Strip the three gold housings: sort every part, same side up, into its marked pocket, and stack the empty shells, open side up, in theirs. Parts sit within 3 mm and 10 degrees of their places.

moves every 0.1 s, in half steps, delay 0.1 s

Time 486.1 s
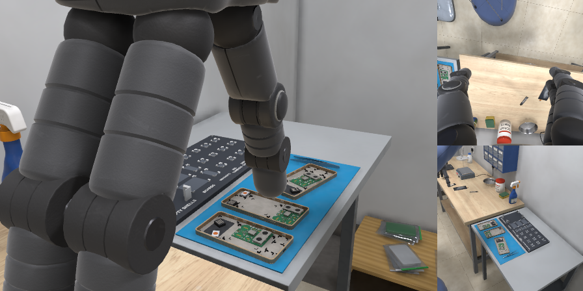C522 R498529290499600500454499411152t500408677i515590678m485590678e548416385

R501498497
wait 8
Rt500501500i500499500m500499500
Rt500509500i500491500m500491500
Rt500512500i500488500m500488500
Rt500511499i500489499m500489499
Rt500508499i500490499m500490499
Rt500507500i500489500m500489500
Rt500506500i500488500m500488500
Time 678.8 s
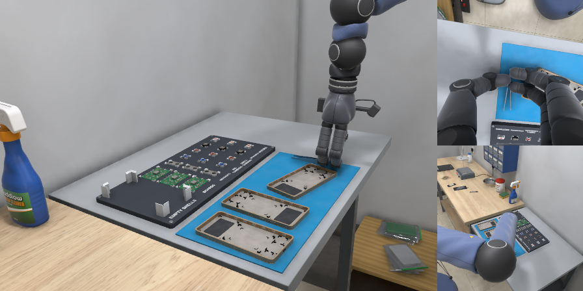C522 R564598468494600503453500412000t500489659i515508660m485510660e663468494

Rt500499500i500501500m500501500
Rt500497500i500503500m500503500
Rt500496500i500504500m500504500
Rt500496500i500505500
hold
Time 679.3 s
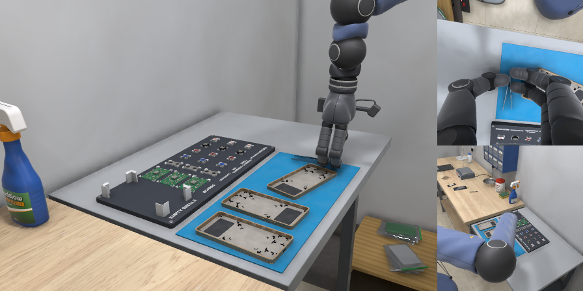C522 R564598468494600503453500412001t500487659i515510660m485511660e663468494

hold
hold
hold
R499488498t500500499
R499476498
R501460497
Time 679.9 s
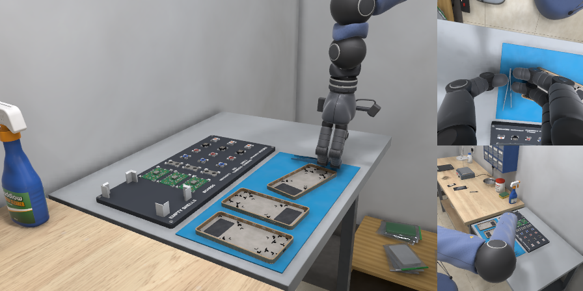C522 R564598468494600503453500412007t500484659i515514660m485514661e663468494

R501450497
R498456496e506478495
R498470496
R499484498
hold
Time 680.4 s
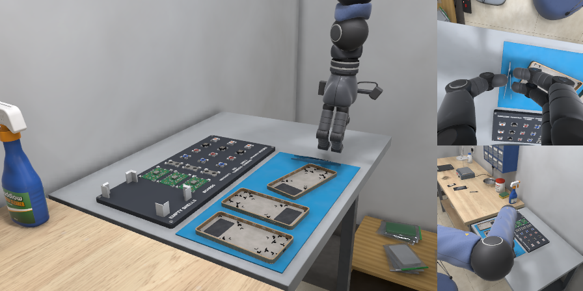C522 R564588468494600503453500412007t500484658i515514660m485514661e666463493

hold
hold
Rt500500501i500500501m500501500
Rt500491508i500509508m500509507
Rt500469520i500532519m500532519
Rt500443520i500552519m500552519
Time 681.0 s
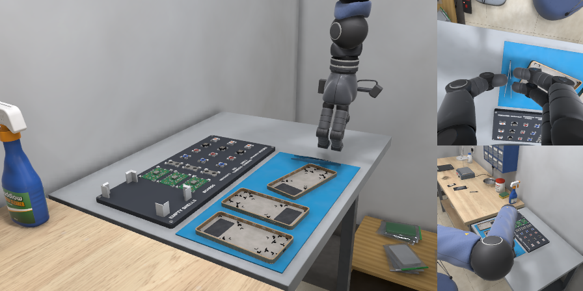C522 R564587468494600503453500412011t500483661i515516662m485516662e666462493

Rt500440510i500560510m500560510
Rt500455499
Rt500477496
Rt500490497i500512497m500512497
Rt500495498
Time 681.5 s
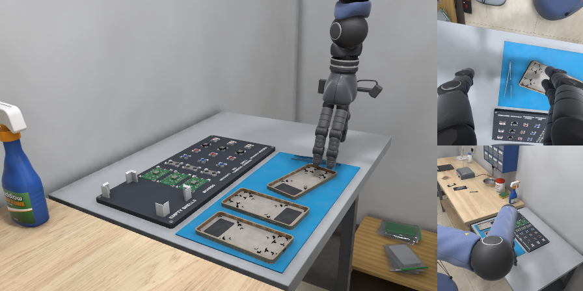C522 R564587468494600503453500412145t500414679i515581680m485581680e666462493

R500498496t500503499i500499498m500499498
R497498493502496499500t500512500i500489500m500489500
R494496492502494499500t500512500i500489500m500489500
R493496490500494500500t500511500i500489500m500489500
R493498490500494500500t500508499i500490499m500489499
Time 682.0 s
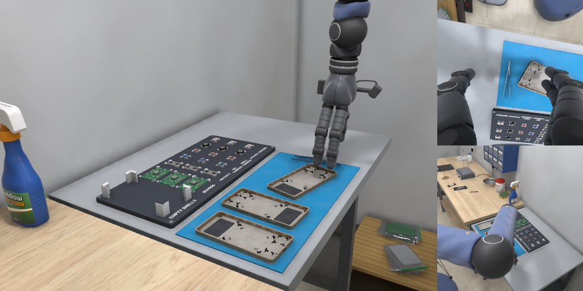C522 R563587468494600503455500411138t500419677i515579679m485579679e664462493

R493498490500492500500t500507500i500490500m500489500
R490496489500488500500t500506500i500489500m500489500
R489496486499484498500t500506500i500488500m500488500
R485496483499478498500t500507500i500489500m500489500
R484498481499476498500t500508500i500489500m500489500
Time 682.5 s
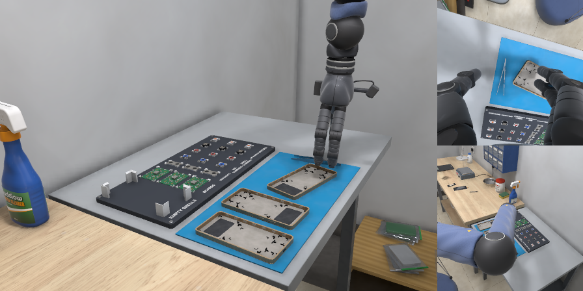C522 R561587465494600502464500407110t500430677i515563678m485562678e661462493

R484498481500476500500t500509500i500488500m500488500
R484498481500476500500t500509500i500488500m500488500e481492498
R485496483499476498500t500509500i500488500m500489500
R485496483499474498500t500509500i500495500m500495500
R485496483500474500500t500509500i500495500m500496500
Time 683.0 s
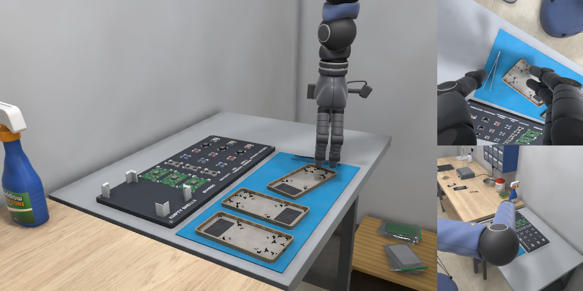C522 R557587461496600501486500401080t500442677i515545678m485545678e654460493

R485496483500474500500t500511500
R486496485500474500500t500501500
R486498485499474498500t500503499i500496499m500496499
R487498482501474497500t500501500i500499500m500499500
R487498482502476499500t500505500i500498500m500498500
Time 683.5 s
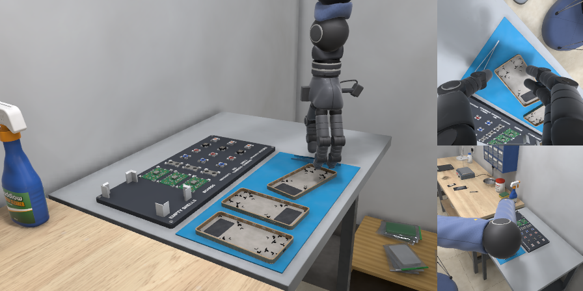C522 R552587457497600499511500401066t500452677i515540678m485541678e648459492

R485496483500476500500t500503500i500501500m500501500e480494496
R486496485500474500500i500500499m500499500e478492495
R488496484499474498500t500502500i500502500m500501500
R487498482499474498500t500502500i500501500
R484498481502476499500
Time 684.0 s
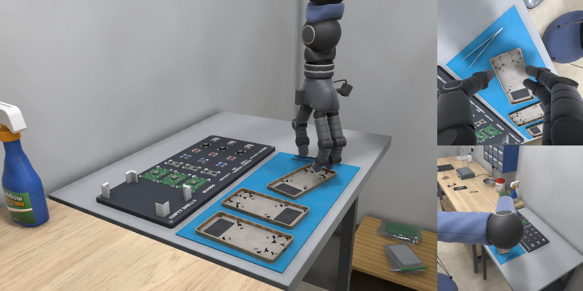C522 R549587453498600499535500406061t500456676i515540678m485540678e641456491

R482496482502476499500
R484496481500476500500
R485498483500476500500
R485498483500476500500
R486496485502482499500e479494494
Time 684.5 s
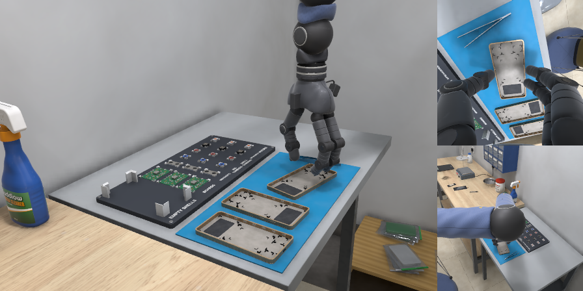C522 R544587449499600499555500417060t500458677i515540678m485540678e634455490

R489496487502488499500e481494494
R492496488500492500500e489498496
R493496490500492500500
R493498490500492500500
R493498490500494500500
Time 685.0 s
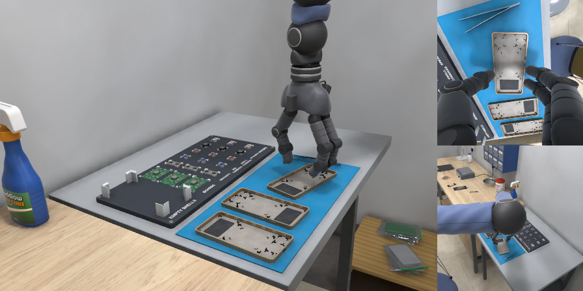C522 R541587446500600500565500424060t500458677i515540678m485540678e629453488

hold
hold
hold
R503504501500498500500
R507514505
